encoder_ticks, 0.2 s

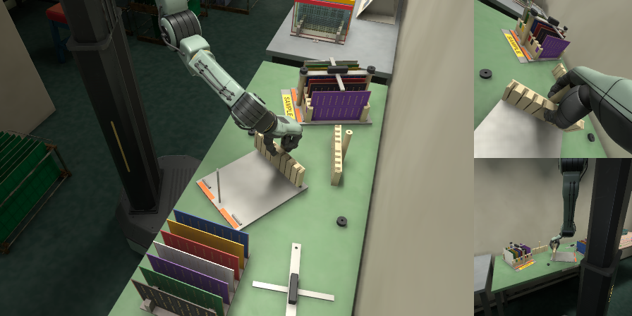R joints 57 19 66 39 -84 -91, 460 -340 110, 4 1 -100, 87 50 4, 28, tips 20 34 148, 30 83 150, 7 80 149, -14 52 67. Torso joints 840. Base. Camera 307 -1108 901, 2 68 -73, 100 -3 -1
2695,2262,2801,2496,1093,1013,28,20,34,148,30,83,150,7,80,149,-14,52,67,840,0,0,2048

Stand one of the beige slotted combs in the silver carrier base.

2695,2268,2760,2499,1125,989,13,24,68,135,27,59,142,8,67,144,-14,52,67,840,0,0,2048
